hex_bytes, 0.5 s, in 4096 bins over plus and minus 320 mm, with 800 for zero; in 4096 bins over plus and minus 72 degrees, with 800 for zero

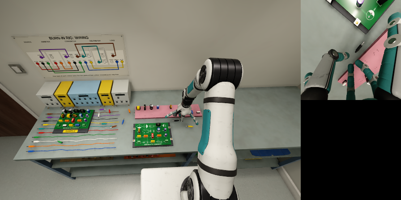R 237 834 556, -1 100 0, 26 0 97, 24, tips 0 -20 146, 112 -36 129, 12 16 146, -12 16 147, -113 -37 129. Base. Camera 921, 0 75 66, 100 0 0

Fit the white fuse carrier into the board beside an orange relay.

577A7080E7F77FA6A1DA0800800800800800800800800800800800800800800800800800800
